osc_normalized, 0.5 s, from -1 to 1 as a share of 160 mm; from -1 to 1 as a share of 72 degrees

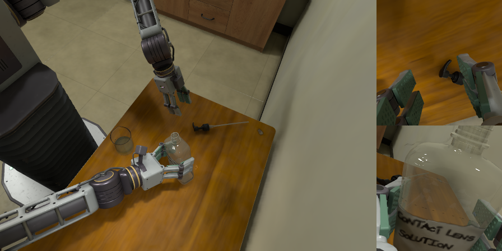R 711 88 883, 51 83 -24, 85 -44 29, 80. L 613 282 853, 41 -4 -91, 11 99 1, 56. Camera 802 -172 1524, -16 50 -85, 90 43 8

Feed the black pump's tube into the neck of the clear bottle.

[0.242, 0.098, -0.126, 0.096, 0.171, -0.029, -0.32, 0.250, -0.007, -0.072, -0.005, -0.009, 0.274, 0.00]
